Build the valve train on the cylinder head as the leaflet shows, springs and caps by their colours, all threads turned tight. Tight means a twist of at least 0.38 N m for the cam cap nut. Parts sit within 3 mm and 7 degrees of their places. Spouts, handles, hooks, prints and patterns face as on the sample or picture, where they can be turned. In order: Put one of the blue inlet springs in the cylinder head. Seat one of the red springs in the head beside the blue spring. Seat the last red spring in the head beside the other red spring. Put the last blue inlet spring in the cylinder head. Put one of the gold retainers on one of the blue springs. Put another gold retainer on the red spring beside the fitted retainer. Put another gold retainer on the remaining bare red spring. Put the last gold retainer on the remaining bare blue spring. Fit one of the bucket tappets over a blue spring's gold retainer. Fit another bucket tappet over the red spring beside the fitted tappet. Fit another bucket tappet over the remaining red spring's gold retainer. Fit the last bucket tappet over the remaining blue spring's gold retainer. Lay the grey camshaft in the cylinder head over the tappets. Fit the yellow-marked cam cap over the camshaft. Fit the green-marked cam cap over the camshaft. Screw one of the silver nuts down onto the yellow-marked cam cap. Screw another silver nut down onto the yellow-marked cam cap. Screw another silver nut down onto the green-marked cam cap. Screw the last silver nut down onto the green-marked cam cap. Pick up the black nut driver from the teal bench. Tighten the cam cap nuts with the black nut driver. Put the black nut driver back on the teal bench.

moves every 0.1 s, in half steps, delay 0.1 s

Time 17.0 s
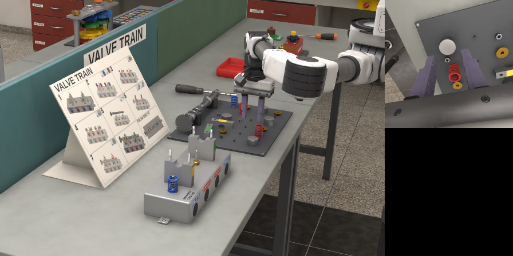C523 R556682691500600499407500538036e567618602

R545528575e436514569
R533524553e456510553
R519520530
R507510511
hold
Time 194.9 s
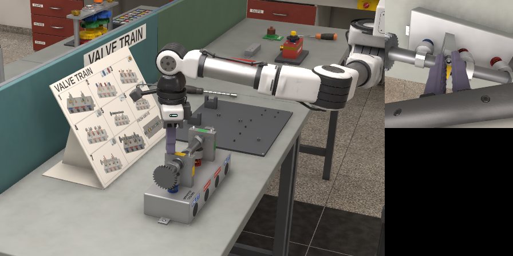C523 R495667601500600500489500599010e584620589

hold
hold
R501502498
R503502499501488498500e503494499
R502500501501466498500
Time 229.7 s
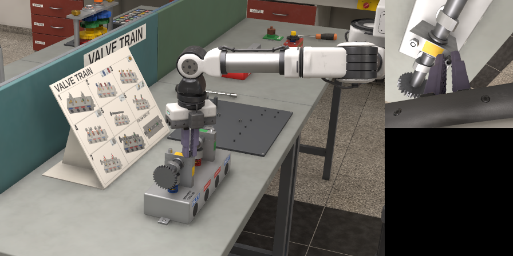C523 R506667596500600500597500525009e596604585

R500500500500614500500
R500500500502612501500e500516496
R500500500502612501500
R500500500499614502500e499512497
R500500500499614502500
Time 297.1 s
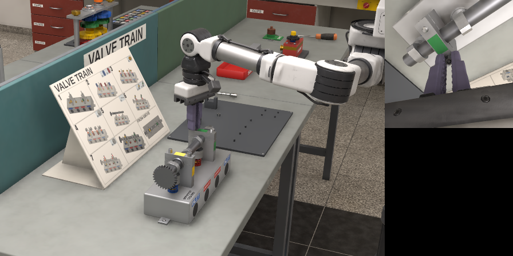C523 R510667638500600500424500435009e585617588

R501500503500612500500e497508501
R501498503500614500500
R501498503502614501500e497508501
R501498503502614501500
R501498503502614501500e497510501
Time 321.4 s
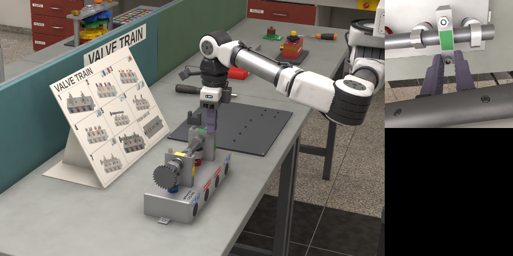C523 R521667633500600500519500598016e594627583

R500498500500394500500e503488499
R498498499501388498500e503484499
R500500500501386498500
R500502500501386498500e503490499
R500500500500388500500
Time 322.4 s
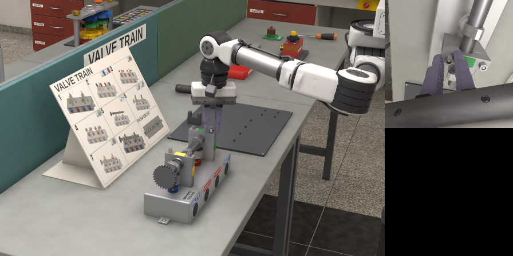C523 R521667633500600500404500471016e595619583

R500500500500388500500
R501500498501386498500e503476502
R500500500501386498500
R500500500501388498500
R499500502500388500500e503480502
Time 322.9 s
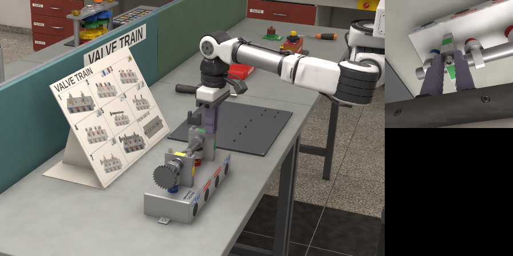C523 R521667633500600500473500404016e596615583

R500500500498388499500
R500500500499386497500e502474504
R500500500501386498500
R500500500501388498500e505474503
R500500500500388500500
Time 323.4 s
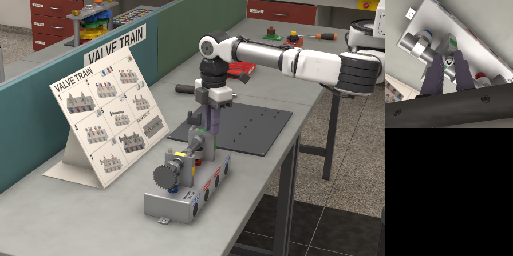C523 R521667633500600500559500420016e596610584

R500500500500386500500e503472507
R502500501501386498500
R501498498501400498500e503474507
R500500500500422500500
R500500500500450500500
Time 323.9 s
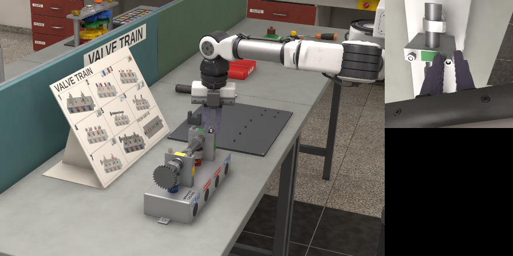C523 R521667633500600500600500507016e598602586

R500500500500476500500
hold
hold
R500500500500502500484
hold
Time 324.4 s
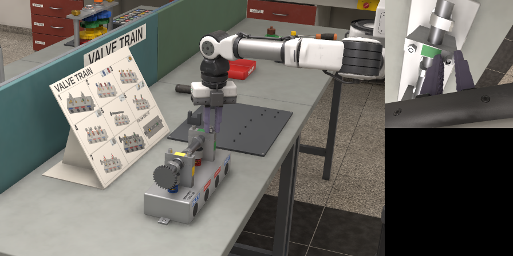C523 R521667633500600500599500517016e598602586

R500500500500500500500
hold
hold
hold
R502500501500512500500
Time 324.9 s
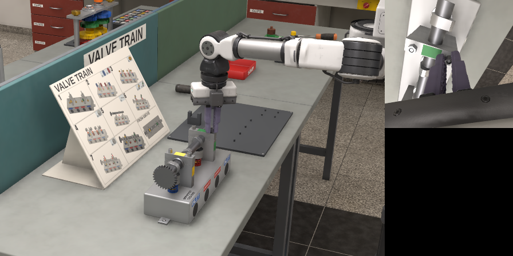C523 R521667633500600500599500517010e598602586

R502500501500534500500
R502500501500562500500e499512497
R502500501500590500500
R502500501500606500500e497526493
R502500501500612500500
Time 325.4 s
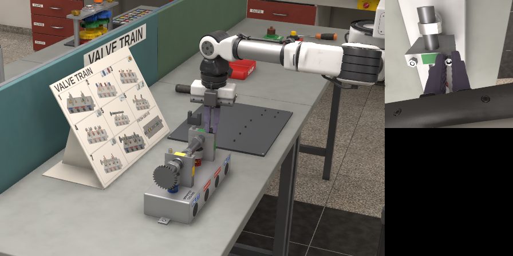C523 R521667633500600500595500468010e597604585

R502500501500614500500e496524495
R502500501502614501500
R502500501501614503500e500520496
R502500501501614503500
R502500501499614502500
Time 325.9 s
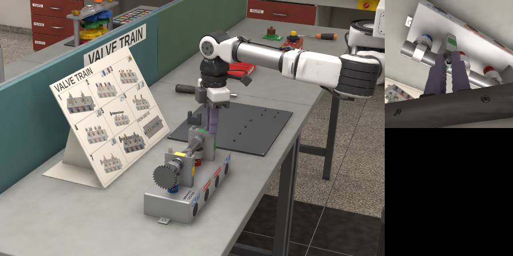C523 R521667633500600500523500403010e597611584

R502500501500612500500e494524499
R502498501500612500500
R502498501500614500500e496516500
R502498501500614500500
R502498501499614502500e498514499
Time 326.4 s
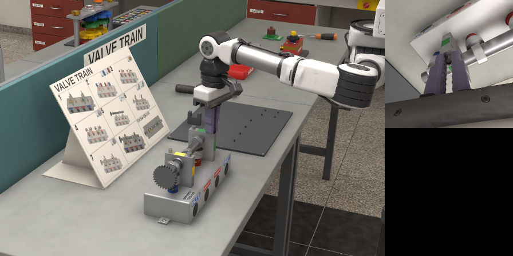C523 R521667633500600500430500428010e596617583

R500498500501614503500
R502498501502612501500e497512501
R501498503500612500500
R501498503499614502500e498514499
R501498503501614503500
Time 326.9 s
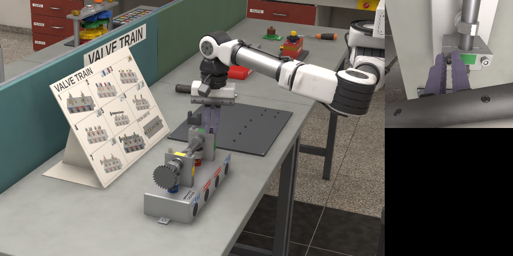C523 R521667633500600500402500521010e595621583

R500498500502612501500e497512501
R502498501500612500500
R501498503500614500500e497508501
R501498503502614501500
R501498503502614501500e501512498
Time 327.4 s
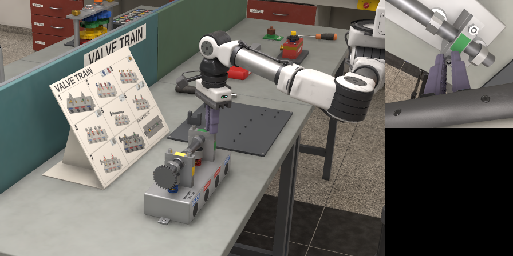C523 R521668633500600500466500594010e594624583

R500498500501600503500
R500498500501580503500
R501498503500550500500
R501498503500524500500
hold
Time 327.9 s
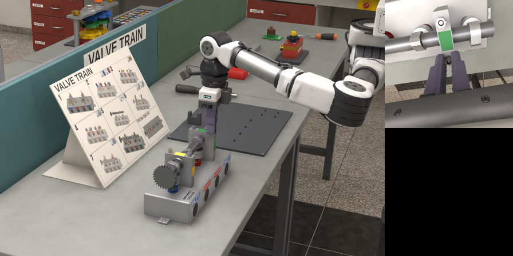C523 R521668633500600500534500594010e594627583

hold
R500498500500498500510
R500498500500498500507
hold
hold
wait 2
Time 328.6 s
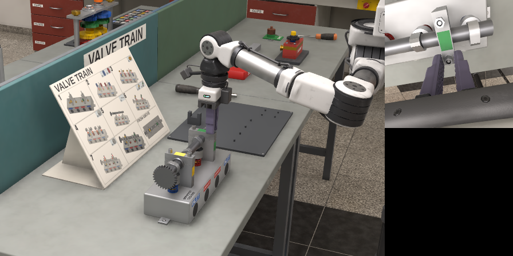C523 R521667633500600500535500594017e594627583

R500500500500496500500
R500500500501478498500
R500500500501454498500
R500500500500424500500e503486499
R502500501500402500500
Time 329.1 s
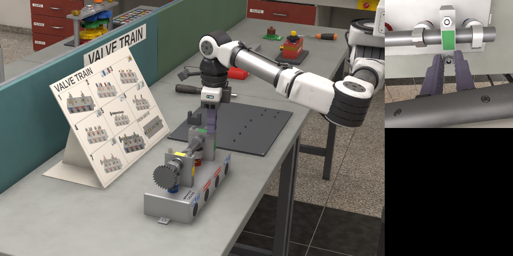C523 R521667633500600500513500599017e594628583

R502500501501390498500e502480501
R500500500501386498500
R498500499498386499500
R500498500500388500500e503486499
R500500500501388498500
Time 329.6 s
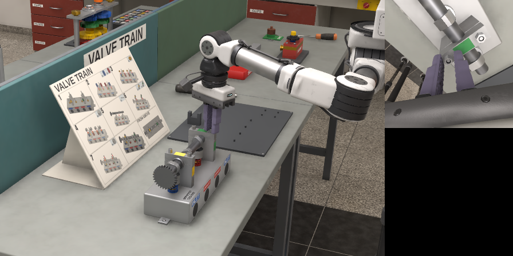C523 R521667633500600500425500566017e595624583

R500500500501388498500e502480501
R500502500501386498500
R500500500498386499500e506482499
R500500500500388500500
R500500500501388498500e502484501
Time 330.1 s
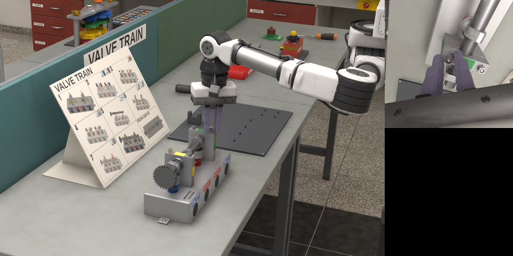C523 R521667633500600500404500471017e595620583

R500500500501386498500
R500500500499386497500e501476503
R500500500500388500500
R500500500500388500500e503478502
R500500500501388498500
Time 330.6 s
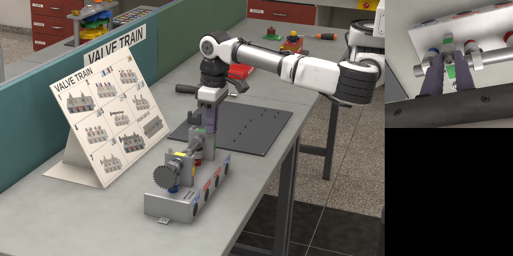C523 R521667633500600500473500404017e596615583

R500500500501386498500e502476504
R500500500501386498500
R500500500501388498500e504472505
R500500500501388498500
R500500500498388499500
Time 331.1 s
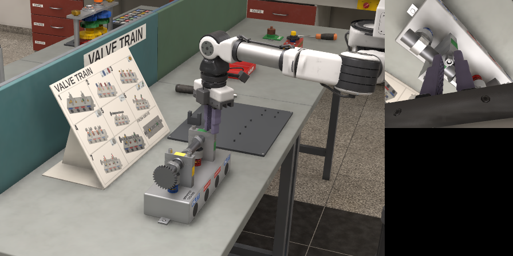C523 R521667633500600500567500425017e597610584

R502500501499386497500e504474505
R502500501501390498500
R501500498500410500500
R500500500500434500500e504478505
R500500500500464500500
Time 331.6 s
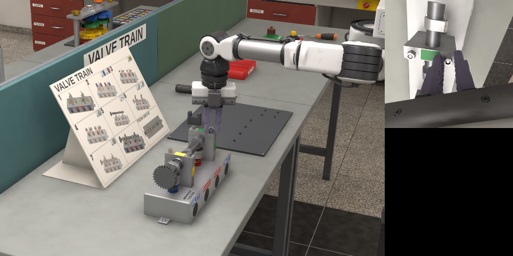C523 R521667633500600500600500506017e597604585

R500498500500486500500
R500500500
R498500499500500500484
hold
R500500500
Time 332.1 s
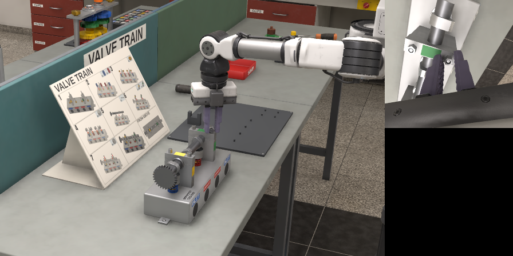C523 R521667633500600500598500518017e598601586

hold
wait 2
R502500501500504500500
R502500501500524500500
R502500501500548500500
R502500501500576500500
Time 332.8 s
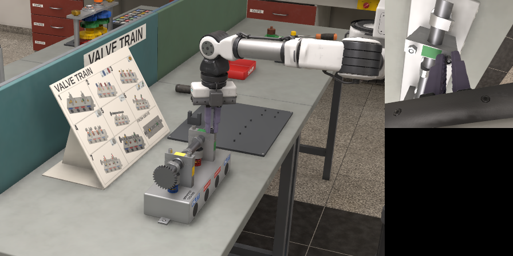C523 R521667633500600500600500507010e597603585

R502500501500598500500e497524493
R502500501500612500500
R502500501500614500500e499522494
R502500501502614501500
R502500501502614501500
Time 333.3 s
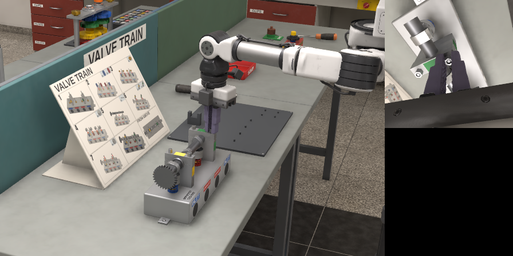C523 R521667633500600500575500434010e597608584

R502498501501614503500e498524496
R502498501499614502500
R502498501499614502500e496516500
R502498501500616500500
R502498501500616500500e496516500
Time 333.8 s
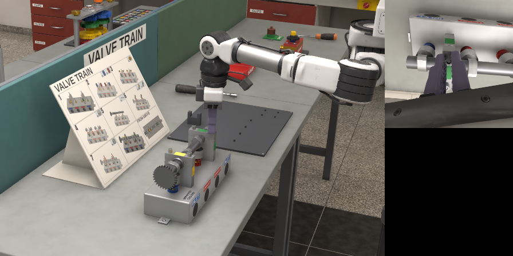C523 R521667633500600499474499403009e596615583

R502498501502610501500
R502498501502584501500
R500498500500556500500
R502498501500542500500e496500502
R501498503500538500500
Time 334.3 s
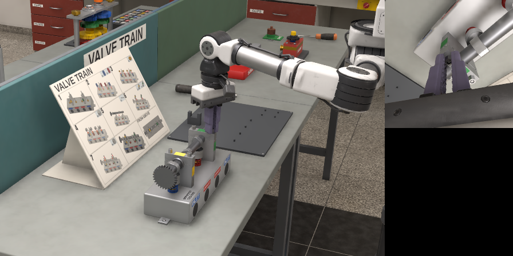C523 R521667633500600500415500447010e595619583

R502498501500538500500
R502498501500544500500
R500498500500568500500e501506498
R501498503502594501500
R501498503501610503500e497512501
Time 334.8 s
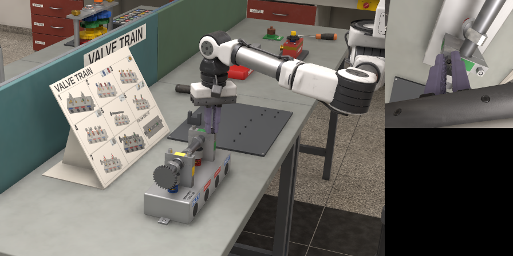C523 R521667633500600500400500491009e595621583

R501498503501612503500
R502498501499612502500e497512501
R502498501500612500500
R501498503502614501500e497512501
R501498503502614501500
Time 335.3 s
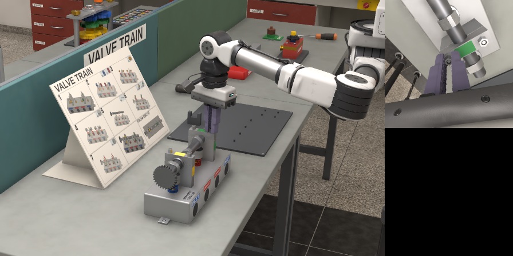C523 R521668633500600499431500572010e595624583

R501498503502614501500e497512501
R501498503502610501500
R501498503502590501500e500504500
R501498503502566501500
R501498503502536501500
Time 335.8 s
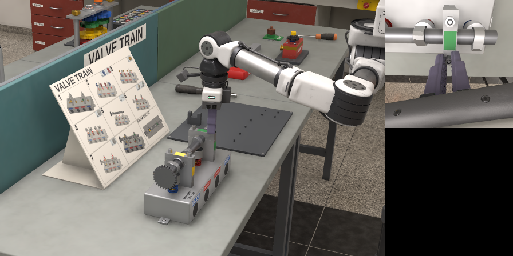C523 R521668633500600500519500598009e594626583

hold
R501498503500502500500
hold
R501498503500500500510
R501498503502500501507
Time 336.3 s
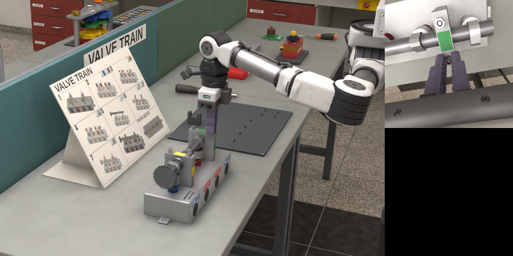C523 R521668633500600500535500594009e594627583

hold
hold
R500498500500494500500
R499500497501476498500
R499500497501452498500
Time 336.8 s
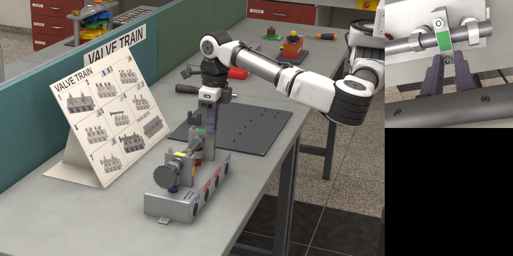C523 R521667633500600500533500595016e594627583

R500500500500424500500e503490499
R500500500498402499500
R500500500501390498500e503486499
R500500500501386498500
R500500500500386500500e503488499
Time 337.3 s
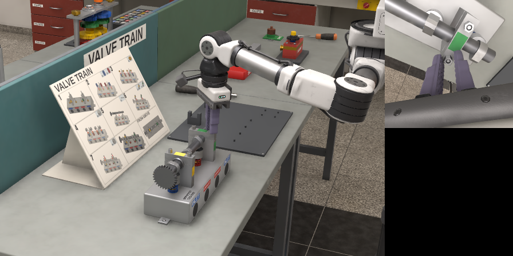C523 R521667633500600501457499590016e594625583

R500500500498388499500
R500500500501388498500e502482501
R500500500501386498500
R500500500501386498500
R500500500500388500500e502484501
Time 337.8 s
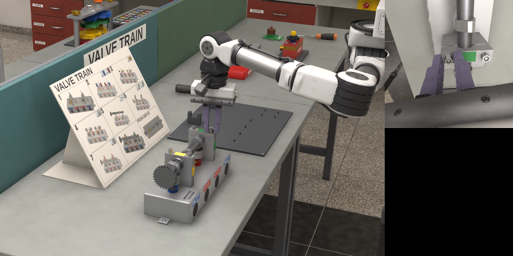C523 R521667633500600500400500501016e595621583

R500500500498388499500
R501500498499386497500e501476503
R500500500501386498500
R500500500500388500500
R500500500500388500500e504482500
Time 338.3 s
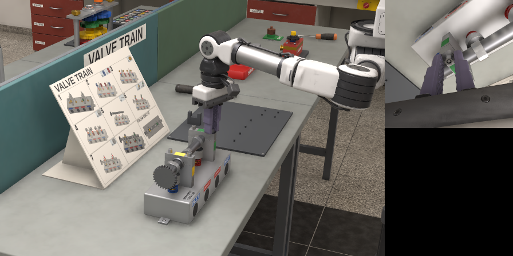C523 R521667633500600500438500422016e596617583

R500500500501388498500
R500500500501386498500e503476502
R500500500501386498500
R500500500500388500500e505476503
R500500500501388498500
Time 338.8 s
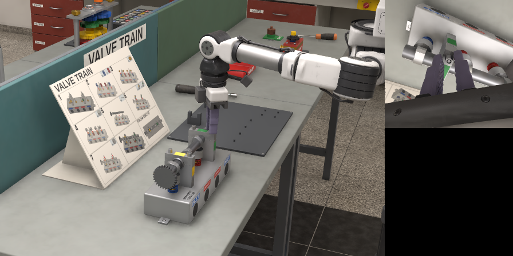C523 R521667633500600500533500406016e596612583

R502498501501388498500e504472505
R500500500501386498500
R500500500498386499500
R500500500499390497500e504474505
R500500500500410500500
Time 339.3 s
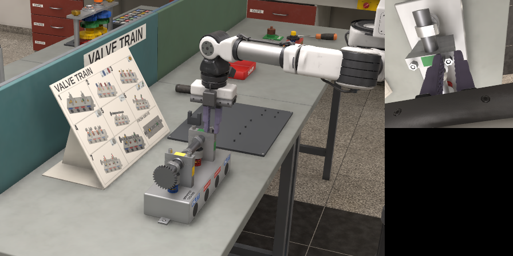C523 R521667633500600500599500486016e597605585

R500500500500434500500
R500500500500464500500
R500500500
hold
R500500500500500500484
